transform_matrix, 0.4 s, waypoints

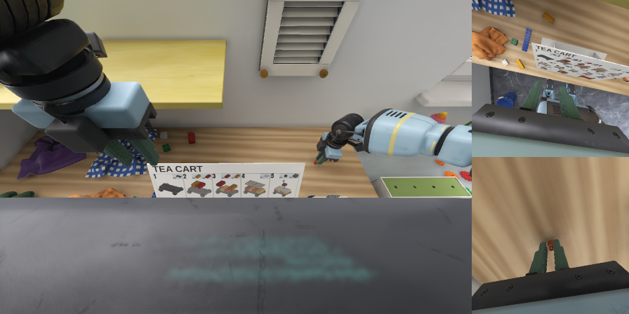R 487 -372 31, 0 0 -100, -99 14 0, 14. L 259 162 403, 0 0 -100, 0 -100 0, 35. Base. Head 0 57. Camera 116 0 623, 55 0 -84, 0 -100 0
right matrix: -0.138 -0.990 -0.003 0.487 -0.990 0.138 -0.001 -0.372 0.002 0.003 -1.000 0.031; gripper: 0.014
left matrix: 1.000 0.004 0.000 0.259 0.004 -1.000 -0.004 0.162 0.000 0.004 -1.000 0.403; gripper: 0.035
base: 0.000 0.000 0.000
head: 0.001 0.994

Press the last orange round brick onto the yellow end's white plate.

right matrix: -0.138 -0.990 -0.005 0.486 -0.990 0.138 -0.001 -0.372 0.002 0.005 -1.000 0.029; gripper: 0.000
left matrix: 1.000 0.004 -0.001 0.259 0.004 -1.000 -0.004 0.162 -0.001 0.004 -1.000 0.403
head: 0.002 0.992
